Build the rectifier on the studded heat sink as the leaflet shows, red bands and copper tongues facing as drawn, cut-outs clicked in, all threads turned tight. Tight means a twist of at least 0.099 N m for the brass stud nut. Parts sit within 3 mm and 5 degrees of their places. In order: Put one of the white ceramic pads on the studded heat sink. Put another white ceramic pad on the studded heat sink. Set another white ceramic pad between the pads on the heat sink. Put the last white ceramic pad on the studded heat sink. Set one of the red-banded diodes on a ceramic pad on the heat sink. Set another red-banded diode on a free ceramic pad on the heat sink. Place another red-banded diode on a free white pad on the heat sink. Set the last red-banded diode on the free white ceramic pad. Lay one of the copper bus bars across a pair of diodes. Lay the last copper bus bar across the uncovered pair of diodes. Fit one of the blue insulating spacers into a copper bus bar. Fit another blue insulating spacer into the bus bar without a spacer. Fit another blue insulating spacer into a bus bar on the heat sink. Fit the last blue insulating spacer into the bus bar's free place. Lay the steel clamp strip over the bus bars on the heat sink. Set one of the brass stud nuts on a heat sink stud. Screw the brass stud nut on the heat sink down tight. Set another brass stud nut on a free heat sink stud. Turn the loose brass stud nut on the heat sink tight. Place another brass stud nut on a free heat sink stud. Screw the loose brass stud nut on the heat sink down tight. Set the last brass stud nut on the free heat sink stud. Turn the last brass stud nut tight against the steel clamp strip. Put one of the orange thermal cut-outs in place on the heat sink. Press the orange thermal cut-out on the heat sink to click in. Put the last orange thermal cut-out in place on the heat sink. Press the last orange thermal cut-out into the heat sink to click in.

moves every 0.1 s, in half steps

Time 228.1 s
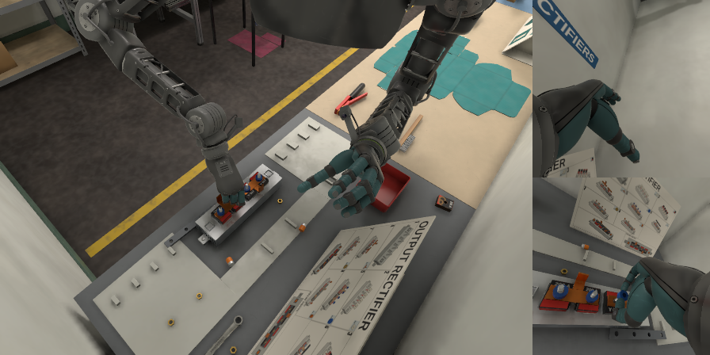C554 R481684367500600500545500411007t518530606i518561608m507544567r490541560e402606442 L521604320418515445472574561096t515512623i521394624m504394625r487393622e600640433

R500516500
R502520500
R500524502
R500520500
R500514500i500498499m500500501
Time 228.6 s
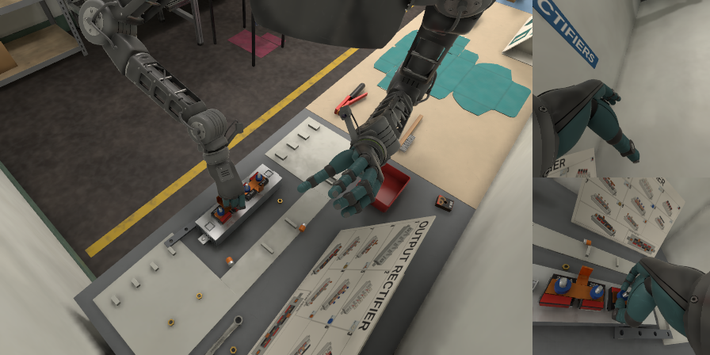C554 R482689367500600500545500411007t518530606i518561608m507544567r490541560e404609442 L521604320418515445472574561096t515512623i521394624m504394625r487393622e600640433

Ri500499500
R500502500t500499500i500501500m500500499
Rt500496500i500503500m500500499
Rt500494502i500505500
Rt500496500
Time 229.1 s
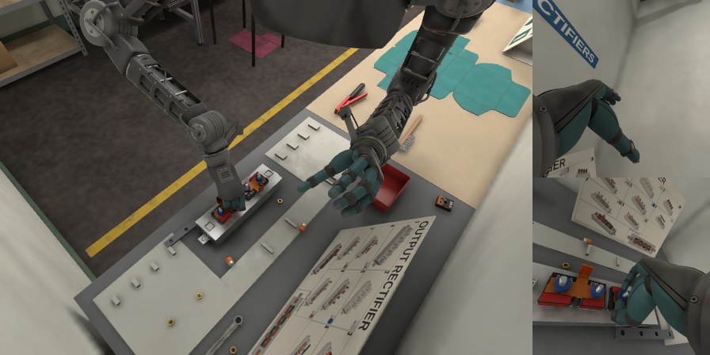C554 R481690367500600500545500411012t518527606i518564608m507544567r490541560e404609442 L521604320418515445472574561096t515512623i521394624m504394625r487393622e600640433

Rt499499500i499504500m500500504r500499503
Rm500499505r500499504
Rm500500502r500499504
Rt500501500m500500503
Rm499500504
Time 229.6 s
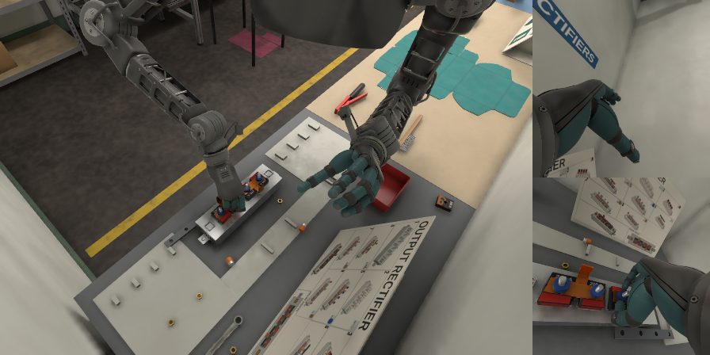C554 R481690367500600500545500411015t517526606i517568608m507544570r490540564e404609442 L521604320418515445472574561096t515512623i521394624m504394625r487393622e600640433

Rm499500504
Rm499500504
hold
hold
R500484500t500498500i500502500m501501501r500500501
R498464498
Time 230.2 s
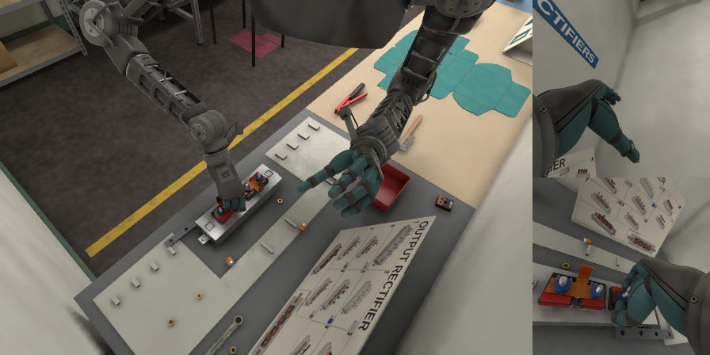C554 R482689367500600500545500411015t517526606i517568608m506543575r490540565e404608442 L521604320418515445473574561096t515512623i521394624m504394625r487393622e600640433

R480448491500494500500r500500501
R458446481500488500500m500500499
R427464466498482502500
R402488452498478502500
R391504448500476502500
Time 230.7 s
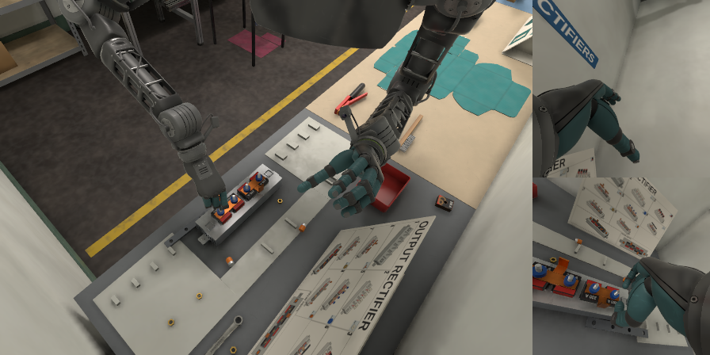C554 R467679360499600499556500417017t517525606i517570608m506544574r490540566e396596441 L521604320418515445472574561096t515512623i521394624m504394625r487393622e600640433

R396512449500476500500
R420538461498478500500
R449568475498482500500
R476574488498486502500e512522465
R491560495498490502500
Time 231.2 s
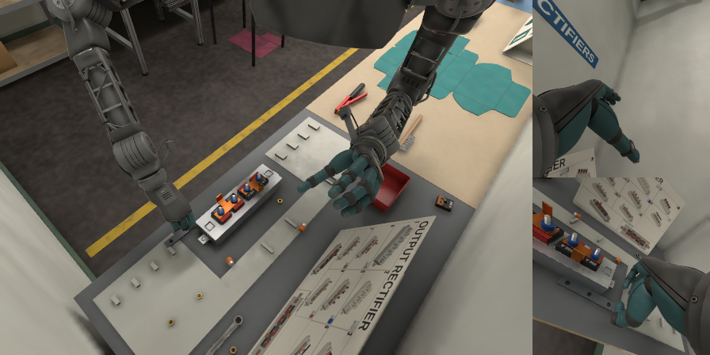C554 R449691351498600498570500428017t517525606i517570608m506544574r490540566e396593434 L521604320418515445472574561096t515512623i521394624m504394625r487393622e600640433

R498540500500494500500
R502526502500496500500
R500516502
R500512500
R500508500
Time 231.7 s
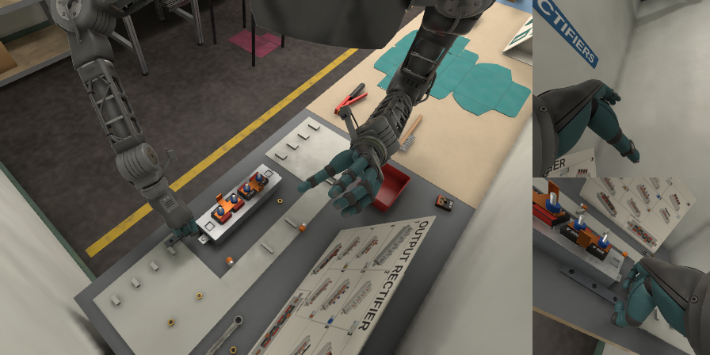C554 R448698351498600498572500431017t517525606i517570608m506544574r490540566e398596431 L521604320418515445472574561096t515512623i521394624m504394625r487393622e600640433

hold
hold
hold
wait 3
R500506502
R500512502
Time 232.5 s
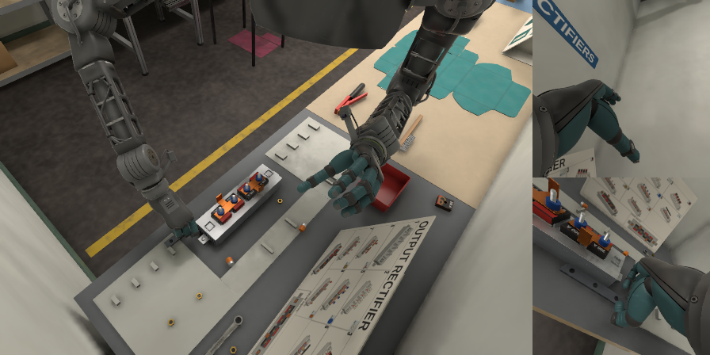C554 R448699351498600498572500431017t517525606i517570608m506544574r490540566e398597431 L521604320418515445472574561096t515512623i521394624m504394625r487393622e600640433

R502520502
R502524502
R500522500
R500514500
hold
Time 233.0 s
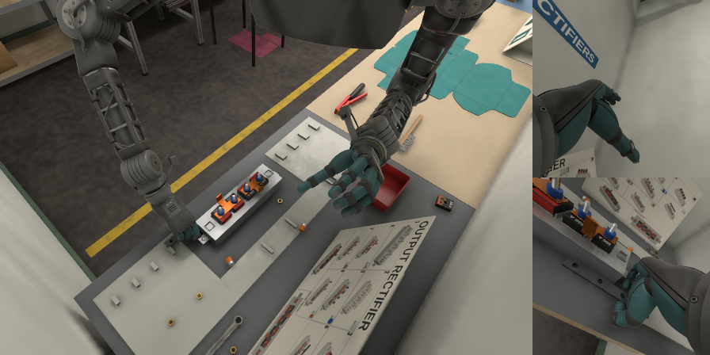C554 R449704352498600498572500431017t517525606i517570608m506544574r490540566e400599430 L521604320418515445472574561096t515512623i521394624m504394625r487393622e600640433

hold
Rt500505500i500494500
hold
hold
Ri501494499
Ri501494500
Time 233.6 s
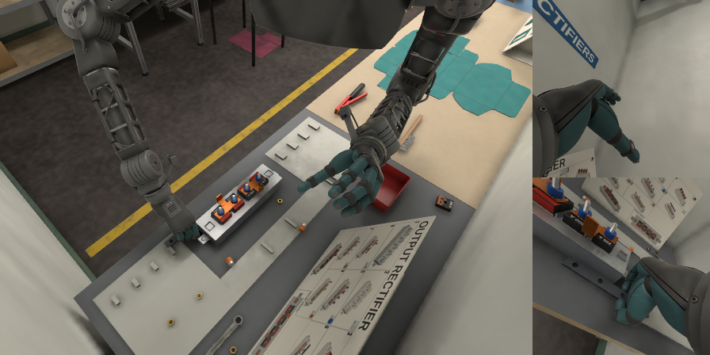C554 R449704352498600498572500431009t517530606i518564608m506544574r490540566e400599430 L521604320418515445472574561096t515512623i521394624m504394625r487393622e600640433

Rt501501500
Rt500499499i500499499
Rt500503498i500497497m500500498r500500499
Rt500507497i501494496m500500497r500500497
Rt501508497i502493496m500500497
Rt501508497i502491496m500500497r500500497
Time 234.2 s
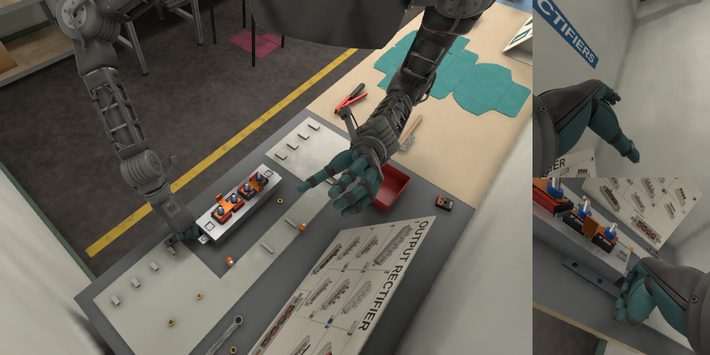C554 R449704352498600498572500431007t517531606i518561608m506544572r490540563e400599430 L521604320418515445472574561096t515512623i521394624m504394625r487393622e600640433

Rm500500497r500500497
R500502500m500500497
Rm500500497r500500497
hold
Rm500500497r500501497
R496500501
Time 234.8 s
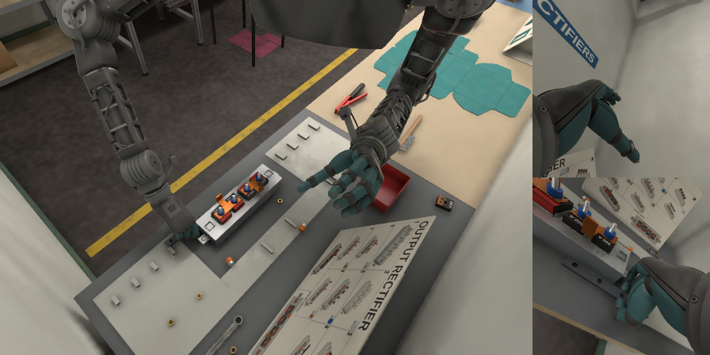C554 R449704351498600498572500431007t518531606i519562608m506544567r490540559e400599430 L521604320418515445472574561096t515512623i521394624m504394625r487393622e600640433

R492498501i501490495m500500497r500501498
R486498498500498500500
R483496493m500501498r500501499
R481496487500498500500
R483498483500498500500
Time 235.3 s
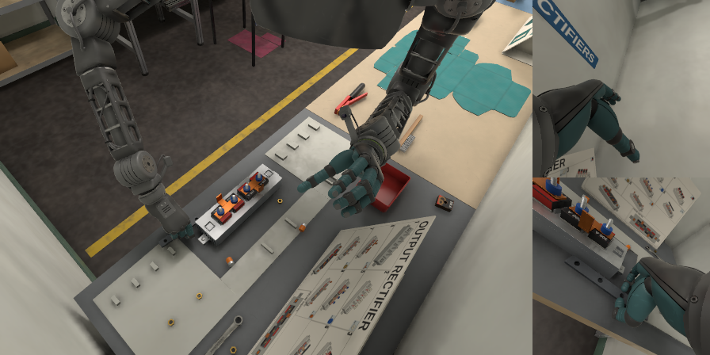C554 R445703350498600498573500432007t518531607i518561608m506545563r490542556e399599430 L521604320418515445472574561096t515512623i521394624m504394625r487393622e600640433

R483500485r500501499
R485500486500498500500
R488500490
R493502495t499506497i501493497
Rt500502499i501497499
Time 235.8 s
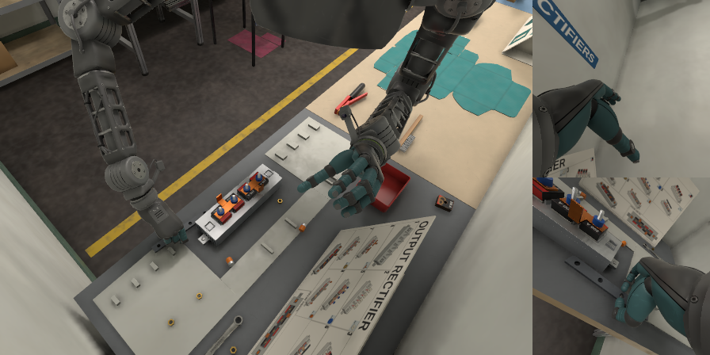C554 R442704347498600498574500433007t518531607i518561608m506545563r490543555e400600429 L521604320418515445472574561096t515512623i521394624m504394625r487393622e600640433

Rt500499500i500501500
Rt500496501i500503500
Rt499494501i499505500
Rt499492500i499509499m500499505r500498505
Rt499496499i499506499m500498507r500499505
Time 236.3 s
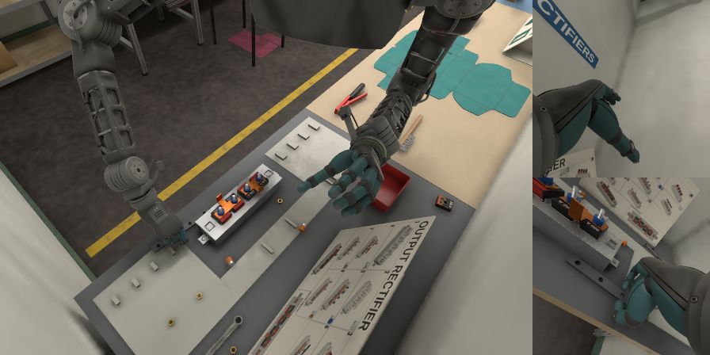C554 R441704347498600498574500433015t518525607i517567608m506545564r490542556e400600429 L521604320418515445472574561096t515512623i521394624m504394625r487393622e600640433

Rt499499499m500498508r500499505
Rm500500506r500499506
Ri500499500m500501504
Rr500499504
Rr500500502
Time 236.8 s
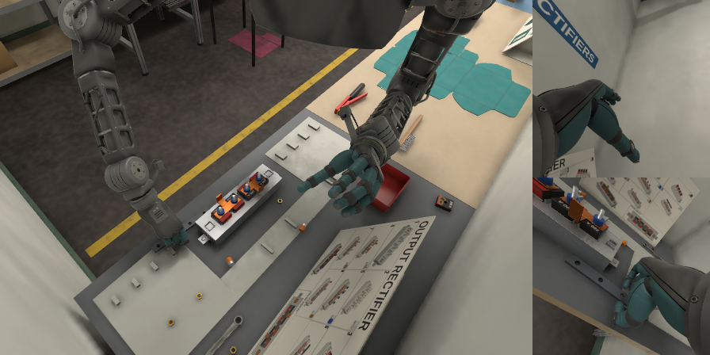C554 R442704347498600498574500433018t517524606i517570607m506544573r490540564e400600429 L521604320418515445472574561096t515512623i521394624m504394625r487393622e600640433

Rm500500501
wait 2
R502484502500502500500
R507470507500504500500
R515470518500508500500
R525478526500510500500e486472511
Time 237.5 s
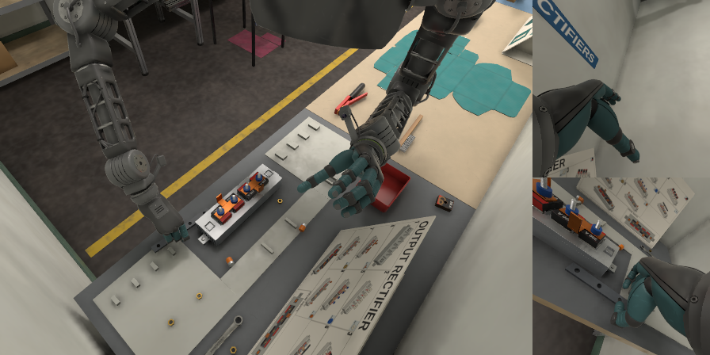C554 R443699349498600498572500430017t517524606i517569607m506544574r490540566e398597431 L521604320418515445472574561096t515512623i521394624m504394625r487393622e600640433

R524486520498508500500
R514496512
R505506507502502500500
R503510504
R502508502500500500500
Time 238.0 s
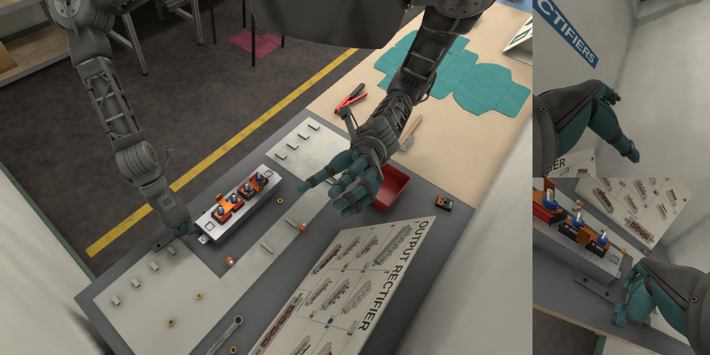C554 R447698352498600498569500427017t517524606i517569607m506544574r490540566e397595432 L521604320418515445472574561096t515512623i521394624m504394625r487393622e600640433

hold
R500500500
hold
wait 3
R498506500
R498512500
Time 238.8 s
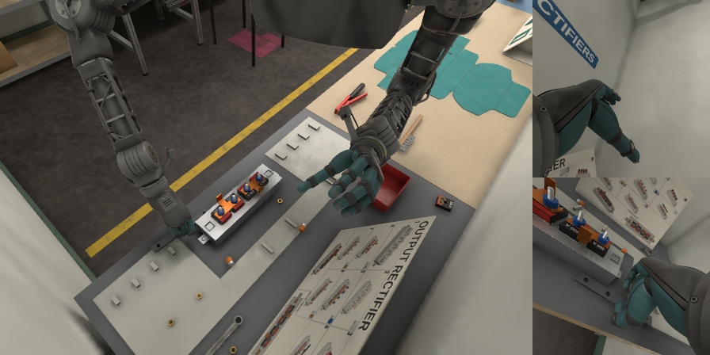C554 R447699352498600498569500428017t517524606i517569607m506544574r490540566e397595432 L521604320418515445472574561096t515512623i521394624m504394625r487393622e600640433

R500520502
R500524500
R500520500
R498514500
hold
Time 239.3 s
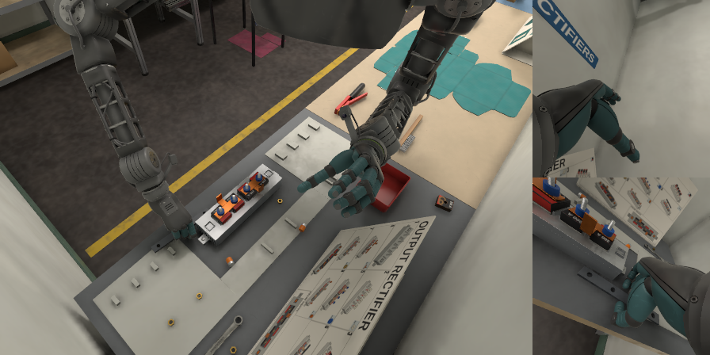C554 R447704352498600498569500428017t517524606i517569607m506544574r490540566e399598431 L521604320418515445472574561096t515512623i521394624m504394625r487393622e600640433

hold
hold
Rt501505500i501495500
hold
hold
Ri500495500
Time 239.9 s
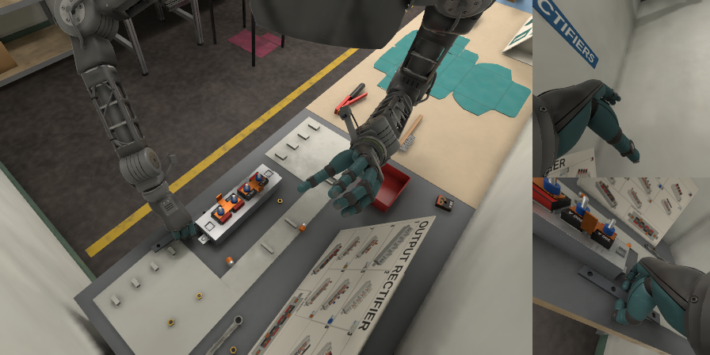C554 R447704352498600498569500428011t518529606i518565607m506544574r490540566e399598431 L521604320418515445472574561096t515512623i521394624m504394625r487393622e600640433

Rt500501500
Rt499497500i500495500
Rt499499499i500499499
Rt500503498i501497498m500500497r500500498
Rt501508497i501495496r500500497
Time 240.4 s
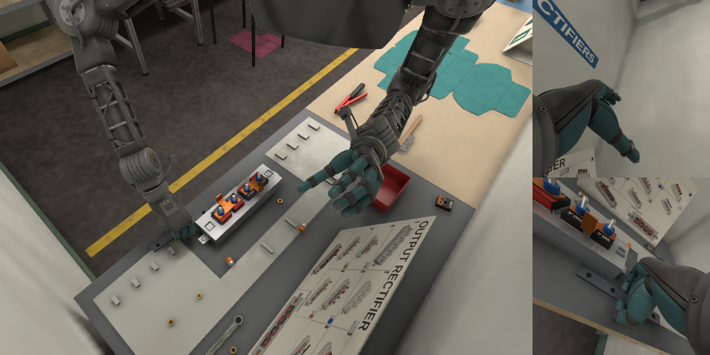C554 R446704352498600498569500428009t517528606i518561607m506544574r490540566e399598431 L521604320418515445472574561096t515512623i521394624m504394625r487393622e600640433

Rt501509497i501493497m500500497
Ri501492497m500500497r500500497
Rm500500497r500500497
Ri502491496m500500497
Rm500500497r500500497
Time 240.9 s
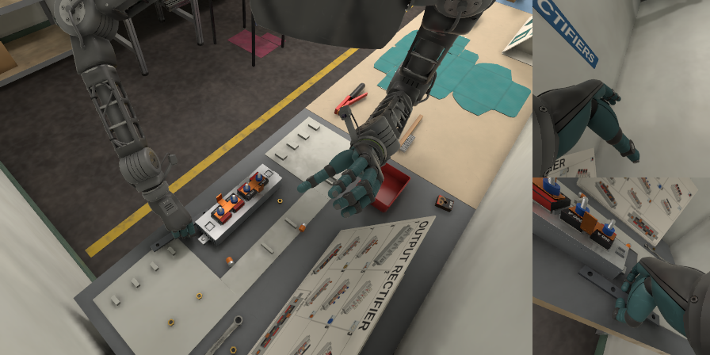C554 R446704352498600498569500428007t518531606i518562608m507544569r490540561e399598431 L521604320418515445472574561096t515512623i521394624m504394625r487393622e600640433

hold
R502498502m500500497r500501497
R502488502
R500472500m500500497r500501498
R498456498
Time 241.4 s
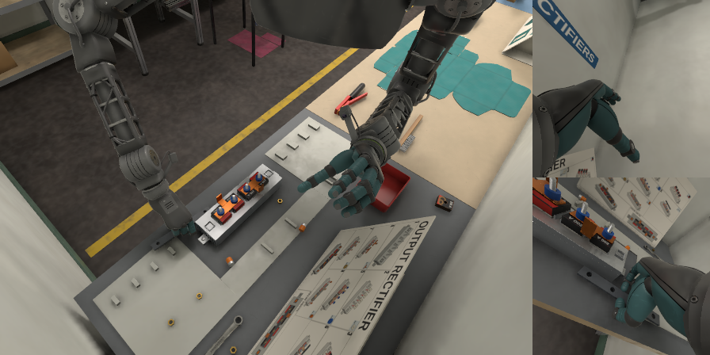C554 R447701353498600498569500428007t518531607i519561608m507544565r490541557e398596432 L521604320418515445473574561096t515512623i521394624m504394625r487393622e600640433

R498438498
R502418500500498500500m500501499r500501499
R511402504
R524394512502496498500
R551414525502494498500
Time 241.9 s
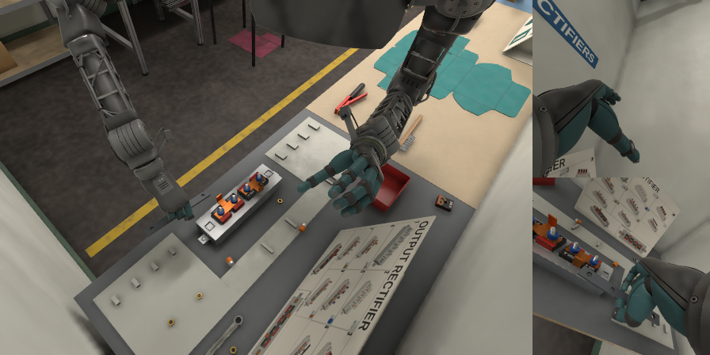C554 R449679354498600498570500429007t518531607i519561608m507545563r490543556e393587439 L521604320418515445473574561096t515512623i521394624m504394625r487393622e600640433

R583458542502494498500
R605492553504494497500e505514493
R611506555504494497500
R604510549
R591512545502496498500
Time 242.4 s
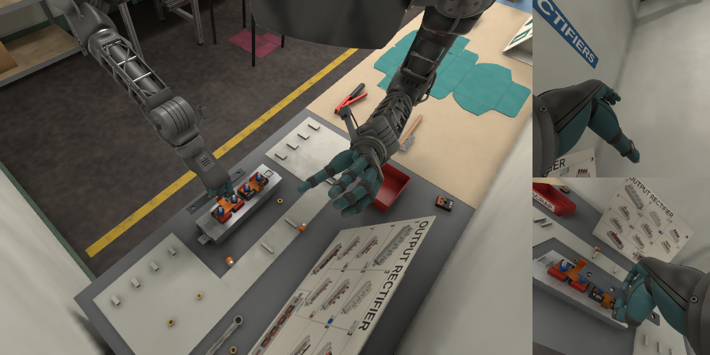C554 R474675367499600499573500432007t518531607i519561608m507545563r490543556e395591438 L521604320418515445472574561096t515512623i521394624m504394625r487393622e600640433

R571512536
R547518524
R527520514500498500500
R511516504
R502514500
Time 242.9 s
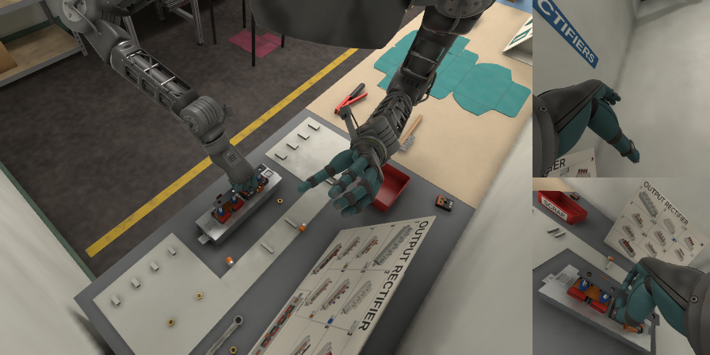C554 R486679373500600500575500434007t518531607i519561608m507545563r490543556e398599436 L521604320418515445472574561096t515512623i521394624m504394625r487393622e600640433

R498512500
R500508500
R500504500
hold
hold
hold
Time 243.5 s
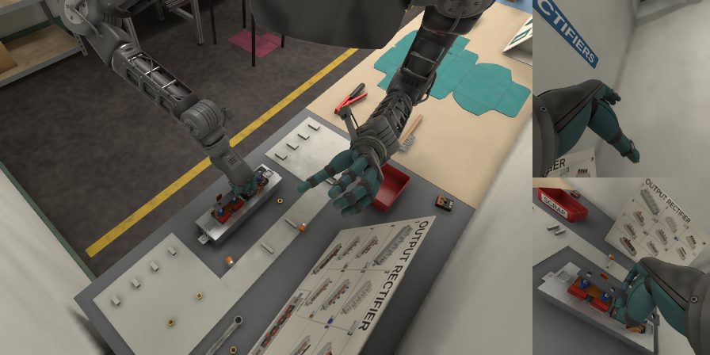C554 R486681373500600500575500434007t518531607i519561608m507545563r490543556e399599436 L521604320418515445472574561096t515512623i521394624m504394625r487393622e600640433

hold
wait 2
R500502498504498501500
R499506496509496503500
R499508496
R500508500
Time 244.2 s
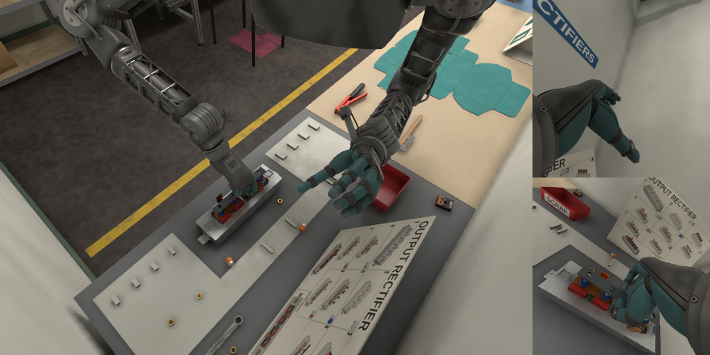C554 R486683372499600504576503435007t518531607i519561608m507545563r490543556e399600434 L521604320418515445472574561096t515512623i521394624m504394625r487393622e600640433

R498506502
R500506500
hold
hold
hold
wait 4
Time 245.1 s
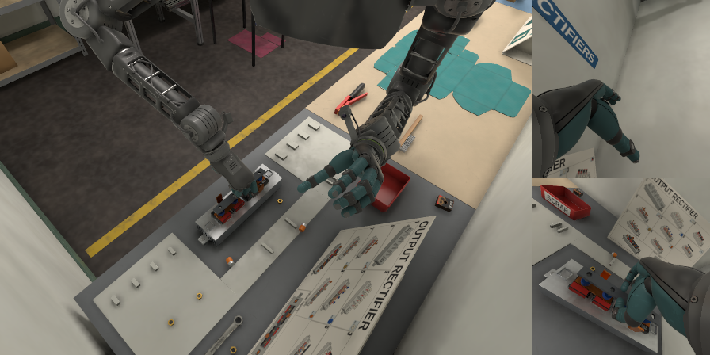C554 R486684372499600504576503435007t518531607i519561608m507545563r490543556e399600434 L521604320418515445472574561096t515512623i521394624m504394625r487393622e600640433

R500506500
R498512500
R500514500
R500512500t499505497i501493497
R500508500t500502499i500498499
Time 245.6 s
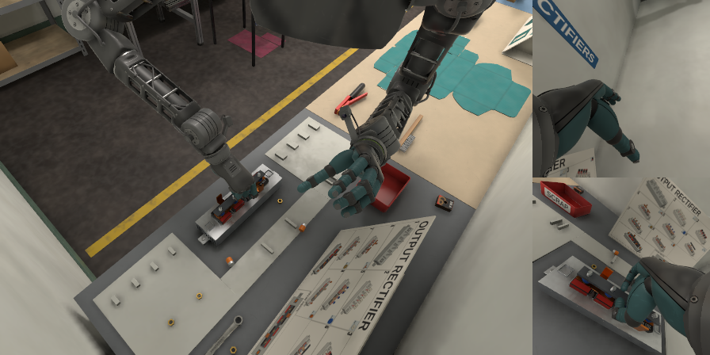C554 R486687372499600504576503435007t518531607i519561608m507545563r490543556e400601434 L521604320418515445472574561096t515512623i521394624m504394625r487393622e600640433

Rt500499500i500501500
Rt500496501i500503500
Rt500494501i500505500
Rt499494500i499506500m500499505r500499504
Rt500498499m500499506r500499505
